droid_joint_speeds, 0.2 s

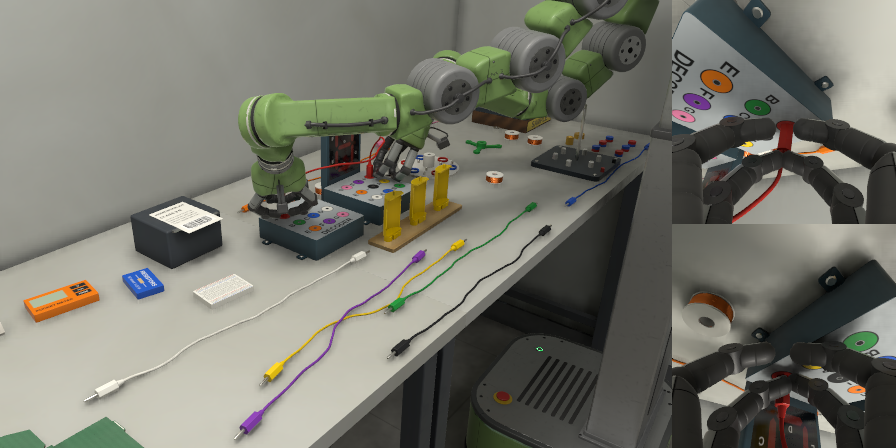R joints -59 17 24 70 138 102 74, 424 288 48, 38 29 -88, -66 75 -4, 10, tips 18 -14 131, 18 12 129, -18 9 145, -18 -1 141. L joints 61 43 22 29 160 137 -63, 448 592 70, 32 -46 -83, 74 67 -9, 12, tips 18 14 131, 18 -14 130, -18 -6 143, -18 5 142. Torso joints 670. Base. Camera -282 1402 560, 54 -72 -43, -80 -60 0

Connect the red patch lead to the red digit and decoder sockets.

[0.03, 0.02, 0.10, 0.02, -0.07, 0.18, -0.14, 0.91, 0.000, 0.000, 0.000, 0.000, 0.000, 0.000, 0.000, 0.007, 0.003, 0.000, 0.000, 0.000, -0.03, -0.06, 0.19, 0.03, -0.12, 0.22, -0.04, 0.91, 0.000, 0.000, 0.000, 0.000, 0.000, 0.000, 0.000, 0.000, 0.000, 0.000, 0.000, 0.000, 0.000, 0.000, 0.000, 0.00]
